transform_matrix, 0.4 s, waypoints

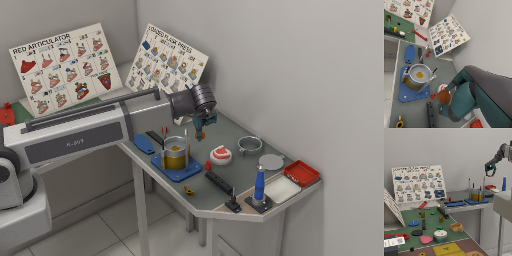R 662 -60 1046, -1 0 -100, 64 77 -1, 13, tips 15 21 122, 15 65 123, 7 32 72, -8 28 66, -17 31 57. Base. Camera -122 -1188 2029, 45 68 -57, 83 -56 -1
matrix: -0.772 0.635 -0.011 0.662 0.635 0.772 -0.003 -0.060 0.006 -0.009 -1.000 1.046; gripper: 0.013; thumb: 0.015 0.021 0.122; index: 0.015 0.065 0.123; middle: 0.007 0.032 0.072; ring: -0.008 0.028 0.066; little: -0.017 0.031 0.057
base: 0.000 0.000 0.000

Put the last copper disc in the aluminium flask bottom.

matrix: -0.544 0.839 -0.008 0.658 0.839 0.544 -0.005 -0.036 0.000 -0.010 -1.000 1.063; gripper: 0.000; thumb: 0.016 0.034 0.120; index: 0.017 0.056 0.121; middle: 0.007 0.033 0.070; ring: -0.008 0.029 0.063
